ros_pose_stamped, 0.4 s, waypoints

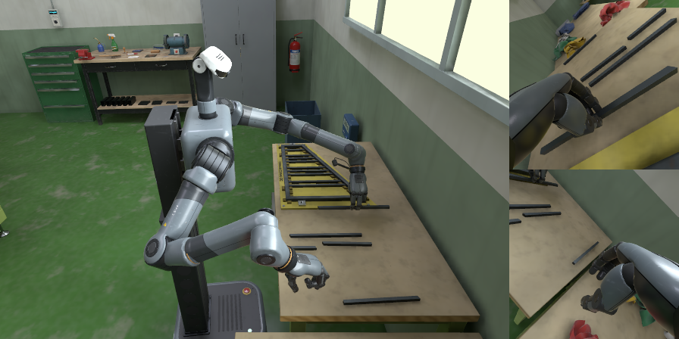R 300 -519 176, 5 1 -100, 98 18 5, 41, tips 17 18 124, 26 76 125, 6 76 125, -13 41 66. L 616 -31 52, -1 -6 -100, 10 99 -6, 6, tips 16 -36 123, 24 -58 124, 6 -59 124, -13 -42 57. Base. Camera 134 -1130 909, 6 86 -51, 100 -9 -4
right_pose: {position: {x: 0.3000, y: -0.5187, z: 0.1759}, orientation: {x: 0.640, y: 0.768, z: 0.022, w: 0.015}}
right_gripper: {position: 0.0413}
right_thumb: {thumb_x: 0.0166, thumb_y: 0.0179, thumb_z: 0.1238}
right_index: {index_x: 0.0262, index_y: 0.0757, index_z: 0.1246}
right_middle: {middle_x: 0.0056, middle_y: 0.0756, middle_z: 0.1249}
right_ring: {ring_x: -0.0131, ring_y: 0.0406, ring_z: 0.0662}
left_pose: {position: {x: 0.6165, y: -0.0312, z: 0.0517}, orientation: {x: -0.052, y: -0.998, z: 0.028, w: 0.003}}
left_gripper: {position: 0.0055}
left_thumb: {thumb_x: 0.0156, thumb_y: -0.0363, thumb_z: 0.1229}
left_index: {index_x: 0.0245, index_y: -0.0580, index_z: 0.1245}
left_middle: {middle_x: 0.0056, middle_y: -0.0587, middle_z: 0.1238}
left_ring: {ring_x: -0.0135, ring_y: -0.0421, ring_z: 0.0569}
base: {forward: 0.0000, left: 0.0000, turn_left: 0.000}

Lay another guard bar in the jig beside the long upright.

right_pose: {position: {x: 0.2996, y: -0.5184, z: 0.1764}, orientation: {x: 0.640, y: 0.768, z: 0.022, w: 0.015}}
right_gripper: {position: 0.0415}
right_thumb: {thumb_x: 0.0165, thumb_y: 0.0174, thumb_z: 0.1230}
right_index: {index_x: 0.0258, index_y: 0.0764, index_z: 0.1246}
right_ring: {ring_x: -0.0133, ring_y: 0.0406, ring_z: 0.0663}
left_pose: {position: {x: 0.6084, y: -0.0159, z: 0.0757}, orientation: {x: 0.106, y: -0.994, z: 0.028, w: -0.003}}
left_gripper: {position: 0.0000}
left_thumb: {thumb_x: 0.0215, thumb_y: -0.0706, thumb_z: 0.1052}
left_index: {index_x: 0.0226, index_y: -0.0380, index_z: 0.1156}
left_middle: {middle_x: 0.0056, middle_y: -0.0426, middle_z: 0.1152}
left_ring: {ring_x: -0.0132, ring_y: -0.0413, ring_z: 0.0573}
